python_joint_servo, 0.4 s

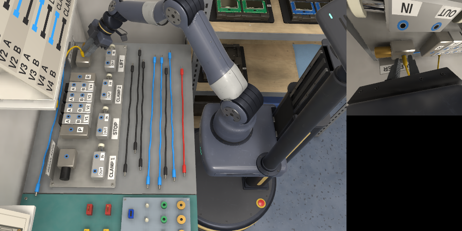R joints 40 52 66 54 52 -95, 629 -289 69, 65 28 -71, -41 91 -1, 23. Torso joints 412. Base. Camera 327 546 1073, -4 -48 -88, -100 0 4
arm.servo_j([0.692, 0.910, 1.159, 0.934, 0.901, -1.658])
arm.gripper.move(0.023)
torso.move(0.412)
base.move(0.000, 0.000, 0.000)

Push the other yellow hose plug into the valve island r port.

arm.servo_j([0.542, 0.753, 1.291, 0.489, 0.677, -0.927])
